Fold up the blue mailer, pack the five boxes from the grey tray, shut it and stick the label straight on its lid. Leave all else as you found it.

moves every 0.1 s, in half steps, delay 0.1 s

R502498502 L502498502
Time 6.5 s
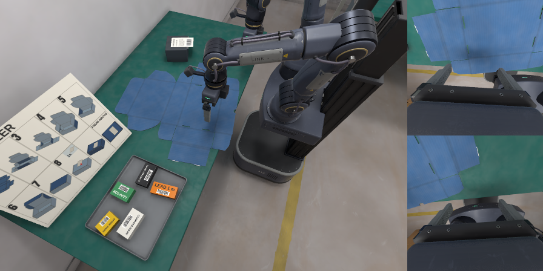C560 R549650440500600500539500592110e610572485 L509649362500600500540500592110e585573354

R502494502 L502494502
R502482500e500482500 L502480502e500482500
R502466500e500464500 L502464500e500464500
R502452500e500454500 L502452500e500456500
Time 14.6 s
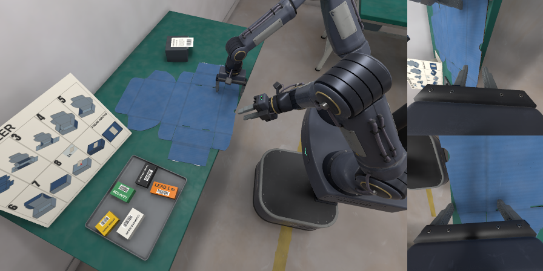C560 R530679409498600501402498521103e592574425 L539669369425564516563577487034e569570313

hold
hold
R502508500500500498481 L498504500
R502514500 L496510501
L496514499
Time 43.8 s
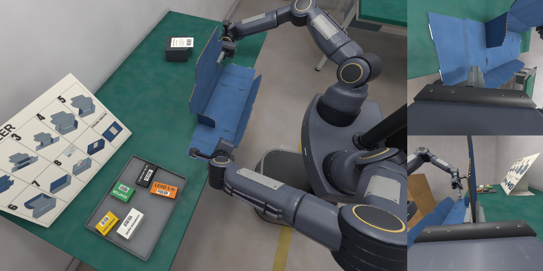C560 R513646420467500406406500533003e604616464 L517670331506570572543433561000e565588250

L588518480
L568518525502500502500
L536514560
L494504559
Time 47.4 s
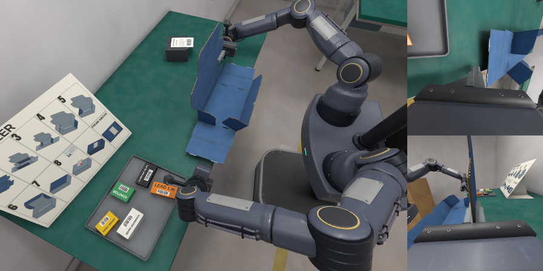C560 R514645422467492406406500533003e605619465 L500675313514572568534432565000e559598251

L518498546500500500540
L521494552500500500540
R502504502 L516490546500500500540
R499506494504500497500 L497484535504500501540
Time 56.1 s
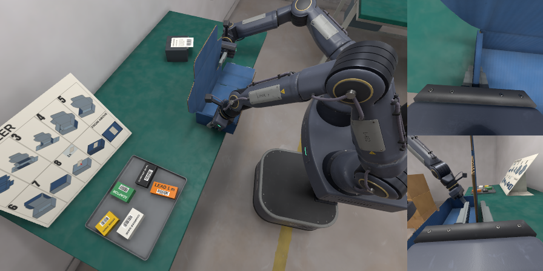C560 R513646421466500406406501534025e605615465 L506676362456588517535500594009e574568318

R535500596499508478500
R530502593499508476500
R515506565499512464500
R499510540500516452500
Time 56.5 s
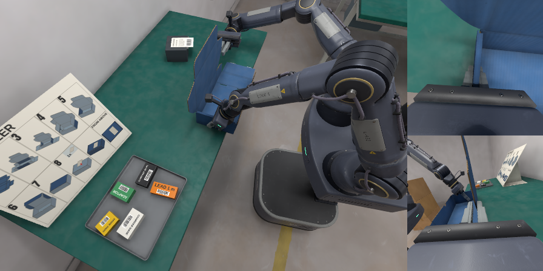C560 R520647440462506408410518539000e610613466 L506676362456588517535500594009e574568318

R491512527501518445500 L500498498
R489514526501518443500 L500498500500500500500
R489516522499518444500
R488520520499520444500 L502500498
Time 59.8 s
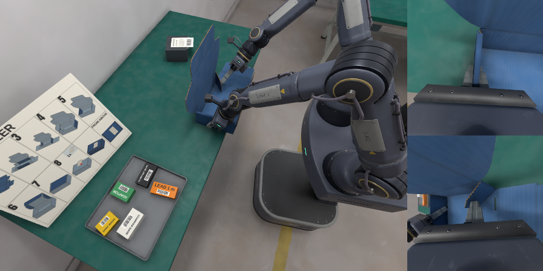C560 R517667413437572470524555580000e610570439 L506676362456588516535500594009e574568318

R460492489520512499500
R490494497506504499500
R537500521491494493500
R573500537482484486500
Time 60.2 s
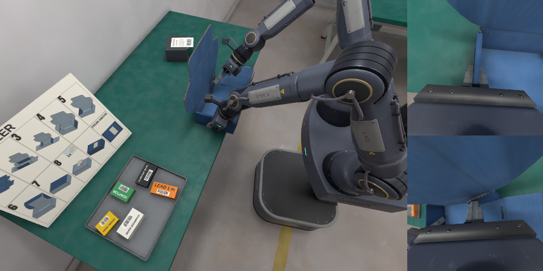C560 R513666412437574478529549582000e605567430 L506676362456588516535500594009e574568318

R591500547478480483500
R591500545478478483500e546506542
R589504551478478483500e537512537
R592510556477480481500
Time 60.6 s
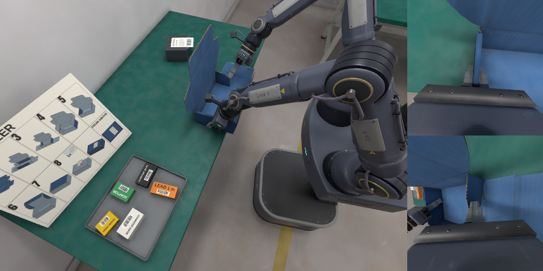C560 R534666423453576456523559577000e618567441 L506676362456588516535500594009e574568318

R591512561477480481500
R593514562478480483500
R599516544480484486500
R603518517487488492500
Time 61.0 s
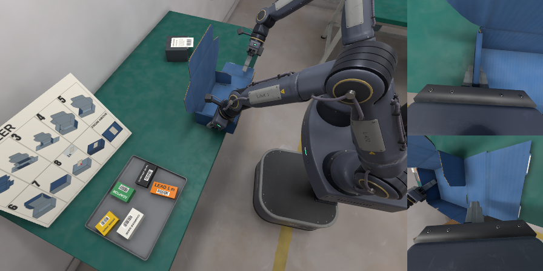C560 R553670435468573439521568570000e622571447 L506676362456588517535500594009e574568318

R596516479494492499500
R577514454496496503500
R530510434
R479506432500500502500
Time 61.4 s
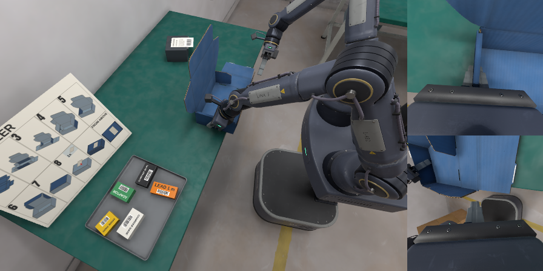C560 R567673427470570436519571568000e628569446 L506676362456588516535500594009e574568318

R449504462
R439502498
R432498507
R433494497
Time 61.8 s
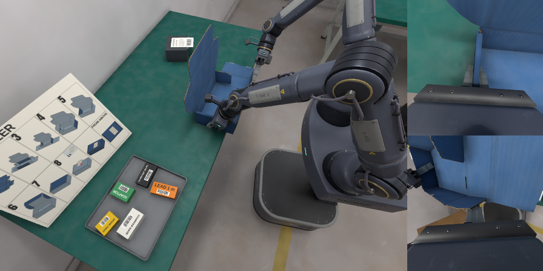C560 R555674423470570436519571568000e621572447 L505676362456588516535500594009e574568318

R435492478
R437494466
R445494453
R458496445
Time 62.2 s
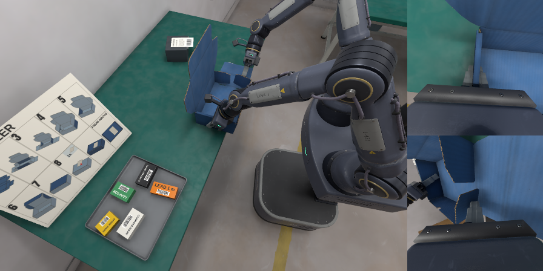C560 R543673419470570436519570568000e615574446 L505676362456588516534500594009e574568319

R485498435
R513500432
R534502435
R539502440
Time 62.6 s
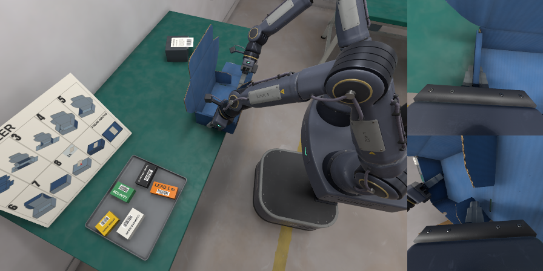C560 R541673405470570436519570569000e611574444 L506676362456588517536500593009e574568318

R526500464
R512500486
hold
hold
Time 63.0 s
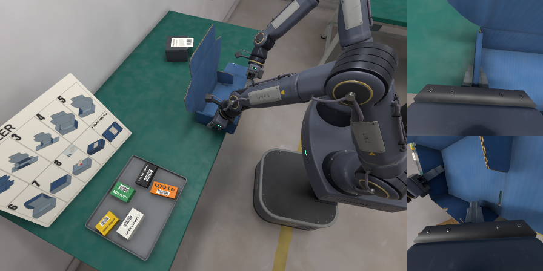C560 R545673400469570436519570569000e613572443 L506676362457588518537500593009e574568317

R490498534499500496500
R477498570
R471498587497500496500
R473498588497500496500
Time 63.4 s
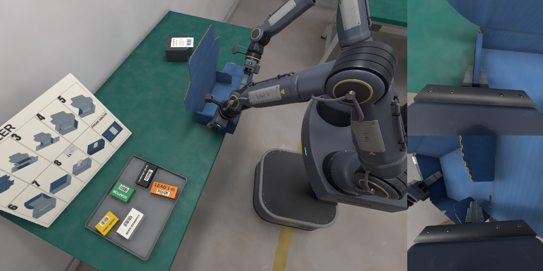C560 R541673411470570435520571568000e612574445 L506676362456588517535500594009e574568318

R486498591500500498500
R501498597502500502500
R519502596503500504500
R527504597503500506500
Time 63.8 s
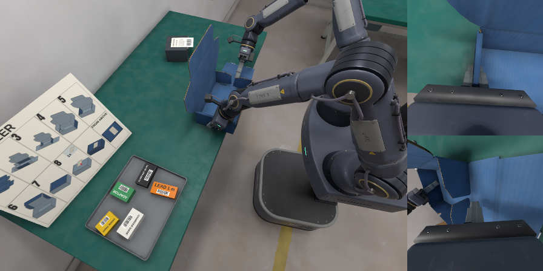C560 R541673432471571436520571568000e612578449 L506676362456588517535500594009e574568318

R529504597503500508500
R529504597503500506500
R531504595503500506500
R530504593503500506500
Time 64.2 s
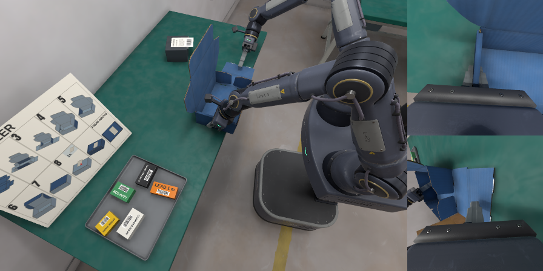C560 R547675453467570437517570569000e616583455 L506676362456588517535500594009e574568318

R523504566 L502496498506500499500
R515504540 L499494496512500496500
R506502511 L499492494517500494500
R499500492 L501494496515500494500
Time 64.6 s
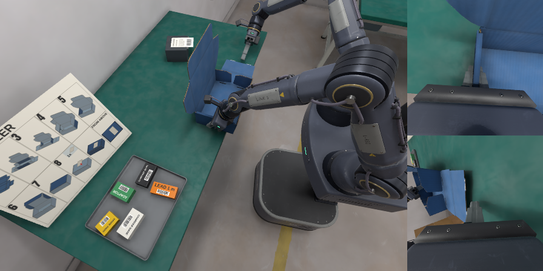C560 R550676463466570437516570570000e617587458 L505676362458588521535495593009e573568315

R490500469 L502494498512500496500
R484498454
R481494446
R484488452 L502498498500500500500
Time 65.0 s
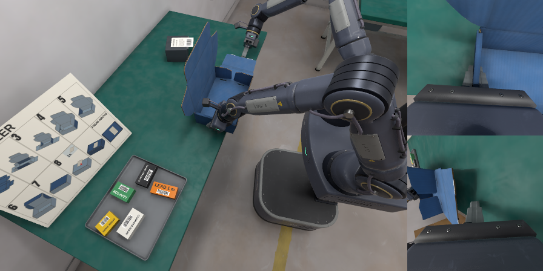C560 R547676455466570437516570570000e616585456 L505675362460588527535488593009e570568309

R489476465500500502500 L502500500494500503500
R493464477503500504520 L502502500489500506500
R494456485503500506500 L504504501485500506500
R492452485501500506540 L502504500485500506500
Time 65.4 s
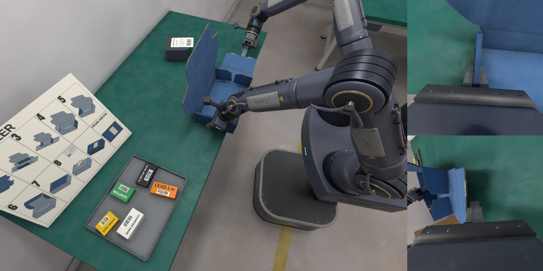C560 R545671450465570438515570570000e617581454 L506676362458588522535494593009e572568312

R489456481501500504540
R484460472501500504540
R481468462503500506540
R480474456503500506535
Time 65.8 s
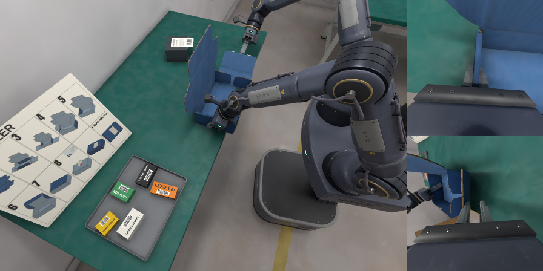C560 R542662446463569438512570571030e619576450 L506676362456588516535500594009e574568318

R477476449501500506500
R477480447497498504500
R477484445497498506500
R477492447497500506500
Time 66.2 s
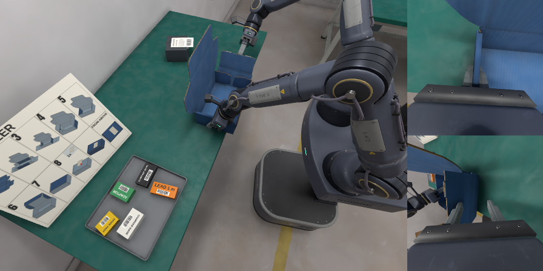C560 R536657434460567438509571570058e619572446 L506676362456589516535500594009e574568318

R479496448499500506500 L502498500500500502500
R479500450499498506500
R482500452 L502498500
R484502454501500504500
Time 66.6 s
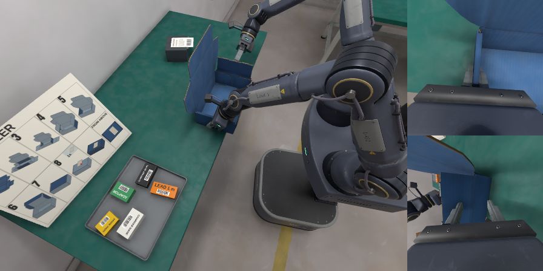C560 R532657424458565436505572569058e617572445 L506676362456588516535500594009e574568318

R490508457501500506500
R497516460503500506500
R496520468516504502500
R493522477532510496500
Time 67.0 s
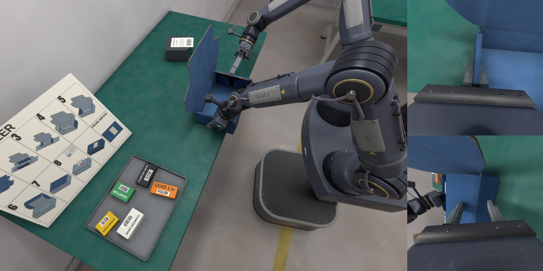C560 R530660417455566440504568573058e616571444 L506676362456588516536501593009e574568318

R492522487543514492500
R491524493547516492496
R490524499548518494500
R490524503544518494490
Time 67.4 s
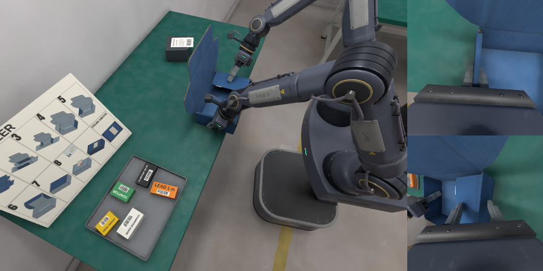C560 R528665415454583469516543589059e613563432 L506677362457589516535500594009e574568318

R491530505538516497500
R493532511532512500483
R495530509526510501500
R495528509524510501495
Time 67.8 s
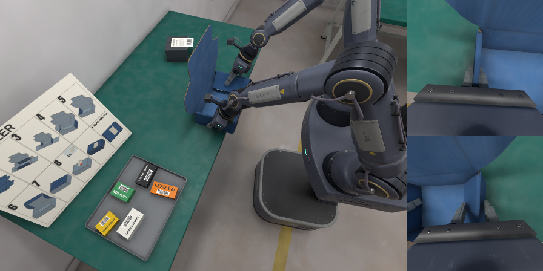C560 R526671417453588493525521595042e606560418 L506676362456589516535500594009e574568318

R498526514530516496500
R500522518535518491483
R500508516526512495500
R502502512512506498490
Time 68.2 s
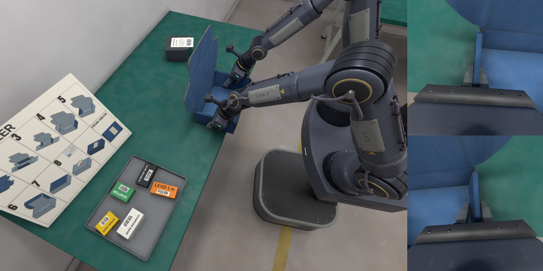C560 R526674419456589515534501594024e598560396 L506676362456589516534500594009e574568319

R504502514502504500490
R504502512502502500490
R503500508504502499491
R501498506504502499492
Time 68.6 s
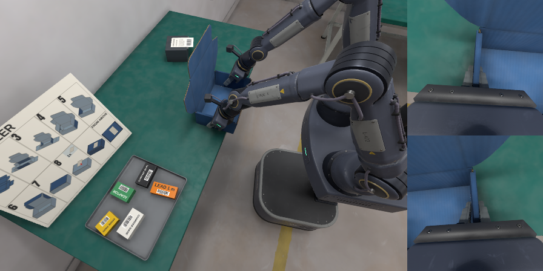C560 R526674420455588515535502594015e599560397 L506676362457589516535500594009e574568318

R501498504504502497493
R500500502502500498494
R502500500502502500495
R502498500500502500495
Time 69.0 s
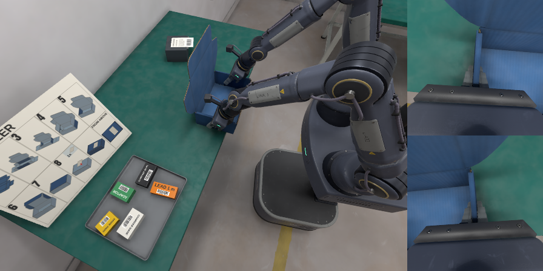C560 R526674421456588516534500594009e598560396 L505676362456589516534500594009e574568318

hold
R500500500
R500500500500502500505
R500508500
R500514500
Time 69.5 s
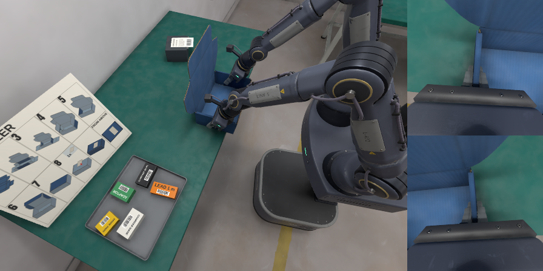C560 R526674421456588516534500594009e598560396 L506676362457589516534500594009e574568318

R500522500
R500530502
R502534500500502498505
R502538500
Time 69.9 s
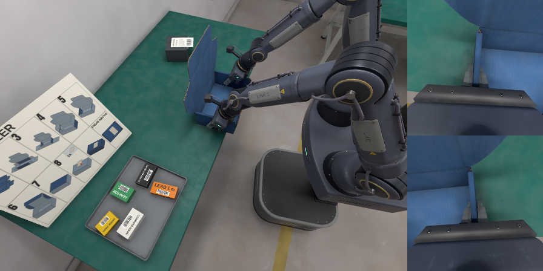C560 R526676421455588516534500594010e597561397 L506676362457589516534500594009e574568318

hold
R502526502
hold
hold
R502506502500502502490 L500490502
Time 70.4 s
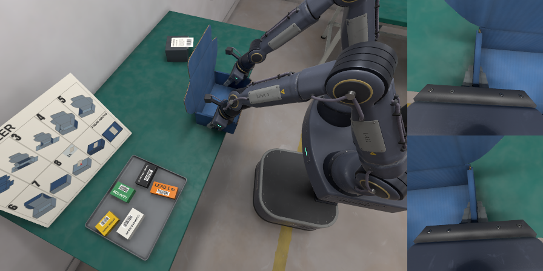C560 R526677421456589516534500594010e596562397 L506676362457589516534500594009e574568318

R502490502 L500486502
R502486500 L502486500
hold
hold
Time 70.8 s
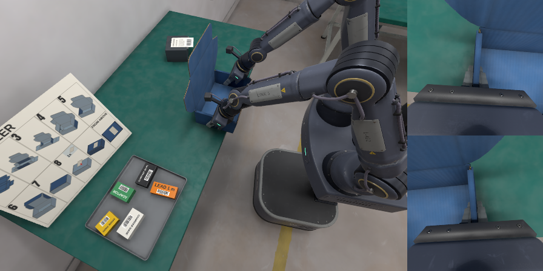C560 R526675421456588516535500594009e597561397 L505675362456588516535501594009e575567318

hold
hold
L502498500
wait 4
R500500502
hold
hold
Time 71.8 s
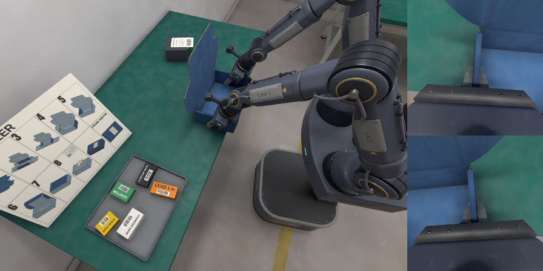C560 R526675421456588516534501594009e598561397 L506675362456588516534501594009e575567318

hold
hold
B505505495
B512514485
B522525474
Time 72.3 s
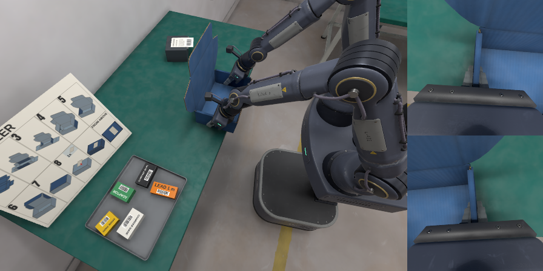C560 R526675421455588516535501594009e597561397 L505674362456588516535501594009e574567318

R497500496502502498500 B529533466
B536539459
B540544454
B543546451
